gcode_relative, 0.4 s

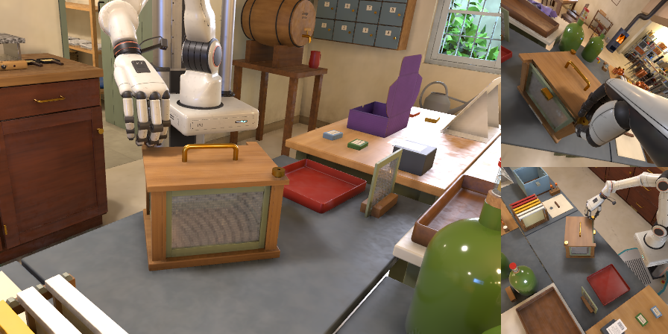R 488 -314 948, 0 0 -100, 99 13 0, 18, tips 21 47 176, 30 85 177, 6 88 178, -18 84 173, -39 86 155. Base. Camera 1436 -606 1282, -79 48 -38, 49 87 8

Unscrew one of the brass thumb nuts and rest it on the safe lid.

G91 G1 X-0.8 Y-1.3 Z-0.4 A-0.6 B-0.4 C43.7 S3.4
M100 (thumb) 0.5 -5.5 2.2
M100 (index) 0.6 2.0 0.9
